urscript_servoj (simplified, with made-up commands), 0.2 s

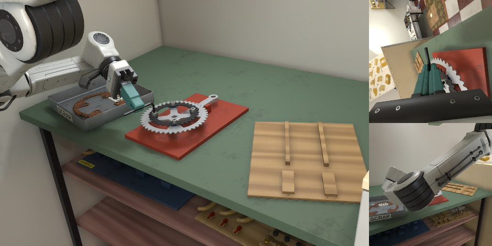R joints -109 60 100 91 -117 -99 11, 579 191 102, -3 -87 -50, -4 50 -87, 5. Torso joints 524. Base. Camera 131 -680 575, 49 72 -48, 80 -60 -9
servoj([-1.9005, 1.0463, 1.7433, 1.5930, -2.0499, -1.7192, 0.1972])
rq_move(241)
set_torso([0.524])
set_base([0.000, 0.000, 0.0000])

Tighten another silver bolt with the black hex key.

servoj([-1.9055, 1.0473, 1.7371, 1.6034, -2.0550, -1.7167, 0.1886])
rq_move(255)
set_base([0.000, 0.000, -0.0001])
